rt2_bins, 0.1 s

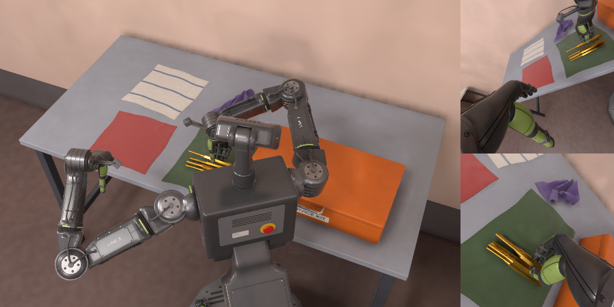R 405 17 63, -28 19 -94, 79 -51 -34, 11, tips 15 33 124, 21 59 125, 4 59 125, -13 55 121, -28 56 109. L 271 402 231, 0 0 -100, -94 35 0, 96, tips 15 12 123, 21 -106 124, 4 -106 125, -13 -107 122, -28 -104 102. Base. Camera -917 248 1562, 66 -15 -74, -24 -97 -2

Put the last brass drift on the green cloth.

0 128 128 128 128 128 128 255 128 128 128 128 128 128 128 128 128 128 128 128 128 128 128 128 128 128 128 128 128 0 128 128 128 128 128 128 128 128 128 128 128 128 128 128 128 128 128 128
